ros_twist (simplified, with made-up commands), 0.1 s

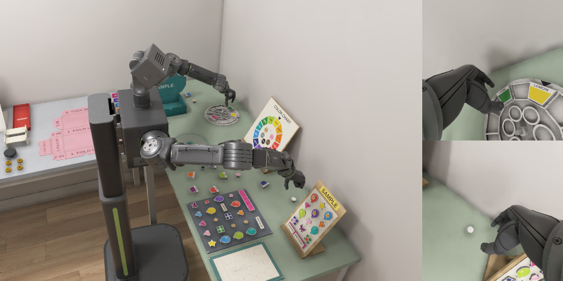R 633 -266 121, 0 0 -100, 100 -1 0, 26, tips 13 12 104, 13 66 105, 5 36 63, -8 33 56, -18 33 50. L 601 498 50, 0 1 -100, -84 -55 0, 23, tips 12 -15 104, 12 -64 105, 6 -37 61, -8 -34 53, -18 -33 48. Base. Camera -49 -1219 1265, 24 74 -64, 96 -27 5

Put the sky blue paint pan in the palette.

right_twist: {linear: {x: 0.000, y: 0.000, z: 0.000}, angular: {x: 0.00, y: 0.00, z: 0.00}}
right_gripper: {position: 0.027}
right_thumb: {thumb_x: 0.000, thumb_y: 0.000, thumb_z: 0.000}
right_index: {index_x: 0.000, index_y: 0.000, index_z: 0.000}
right_middle: {middle_x: 0.000, middle_y: 0.000, middle_z: 0.000}
right_ring: {ring_x: 0.000, ring_y: 0.000, ring_z: 0.000}
right_little: {little_x: 0.000, little_y: 0.000, little_z: 0.000}
left_twist: {linear: {x: -0.159, y: 0.155, z: 0.085}, angular: {x: 0.20, y: 0.12, z: 0.72}}
left_gripper: {position: 0.023}
left_thumb: {thumb_x: 0.000, thumb_y: 0.000, thumb_z: 0.000}
left_index: {index_x: 0.000, index_y: 0.000, index_z: 0.000}
left_middle: {middle_x: 0.000, middle_y: 0.000, middle_z: 0.000}
left_ring: {ring_x: 0.000, ring_y: 0.000, ring_z: 0.000}
left_little: {little_x: 0.000, little_y: 0.000, little_z: 0.000}
cmd_vel: {linear: {x: 0.000, y: 0.000}, angular: {z: 0.00}}
